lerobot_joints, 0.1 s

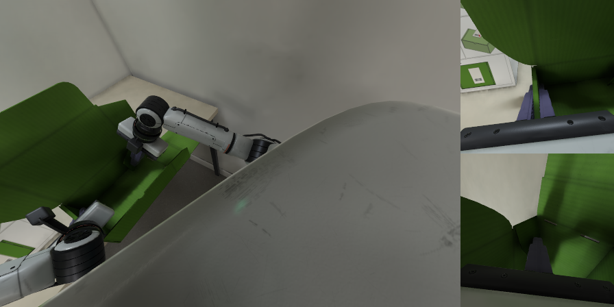R joints 39 4 -40 87 38 -80 104, 544 64 845, 30 50 -81, -78 -37 -51, 0. L joints 85 39 -128 128 -163 95 -48, 464 251 834, 72 33 -61, 42 -91 1, 9. Torso joints 356. Base. Head -37 57. Camera 126 -42 1312, 44 -33 -84, -60 -80 0
{"right_j1.pos": 39.1, "right_j2.pos": 4.4, "right_j3.pos": -39.7, "right_j4.pos": 87.0, "right_j5.pos": 38.5, "right_j6.pos": -79.7, "right_j7.pos": 104.4, "right_grip.pos": 0, "left_j1.pos": 84.7, "left_j2.pos": 39.3, "left_j3.pos": -127.6, "left_j4.pos": 127.6, "left_j5.pos": -163.0, "left_j6.pos": 94.7, "left_j7.pos": -47.7, "left_grip.pos": 7, "t1.pos": 355.8, "forward.pos": 0.0, "left.pos": 0.0, "turn_left.pos": 0.0, "pan.pos": -36.6, "tilt.pos": 56.8}

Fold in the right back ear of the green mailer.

{"right_j1.pos": 40.3, "right_j2.pos": 2.2, "right_j3.pos": -40.6, "right_j4.pos": 84.0, "right_j5.pos": 36.4, "right_j6.pos": -77.8, "right_j7.pos": 104.7, "right_grip.pos": 0, "left_j1.pos": 84.6, "left_j2.pos": 39.2, "left_j3.pos": -127.5, "left_j4.pos": 127.6, "left_j5.pos": -163.0, "left_j6.pos": 94.9, "left_j7.pos": -47.7, "left_grip.pos": 6, "t1.pos": 355.9, "forward.pos": 0.0, "left.pos": 0.0, "turn_left.pos": 0.0, "pan.pos": -36.6, "tilt.pos": 56.8}
